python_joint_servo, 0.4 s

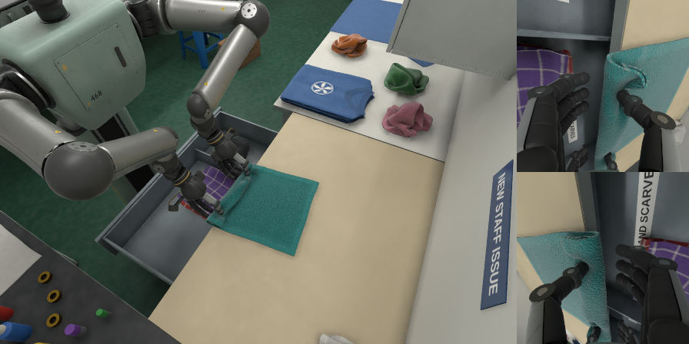R joints 97 10 -129 123 -64 -46 22, 461 -70 788, 54 3 -84, -84 2 -54, 37, tips 0 -29 145, 23 26 147, 0 26 147, -23 25 147. L joints 94 19 -125 125 -66 -46 14, 460 100 791, 52 -1 -86, 86 1 52, 37, tips 0 28 145, 23 -26 147, 0 -26 147, -23 -26 147. Torso joints 692. Base. Camera 833 -357 1592, -32 49 -81, 87 49 -4
right.servo_j([1.684, 0.177, -2.249, 2.145, -1.125, -0.797, 0.382])
right.gripper.move(0.037)
right.move_thumb(0.000, -0.029, 0.145)
right.move_index(0.023, 0.026, 0.147)
right.move_middle(0.000, 0.026, 0.147)
right.move_ring(-0.023, 0.025, 0.147)
left.servo_j([1.647, 0.337, -2.189, 2.186, -1.144, -0.805, 0.251])
left.gripper.move(0.037)
left.move_thumb(0.000, 0.028, 0.145)
left.move_index(0.023, -0.026, 0.147)
left.move_middle(0.000, -0.026, 0.147)
left.move_ring(-0.023, -0.026, 0.147)
torso.move(0.692)
base.move(0.000, 0.000, 0.000)

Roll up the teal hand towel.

right.servo_j([1.625, 0.061, -2.303, 2.134, -1.295, -0.971, 0.633])
right.gripper.move(0.030)
right.move_thumb(0.000, -0.026, 0.144)
right.move_index(0.023, 0.022, 0.147)
right.move_middle(0.000, 0.022, 0.146)
right.move_ring(-0.023, 0.023, 0.146)
left.servo_j([1.598, 0.255, -2.243, 2.185, -1.247, -0.996, 0.428])
left.gripper.move(0.027)
left.move_thumb(0.000, 0.024, 0.144)
left.move_index(0.023, -0.022, 0.146)
left.move_middle(0.000, -0.022, 0.146)
left.move_ring(-0.023, -0.022, 0.146)
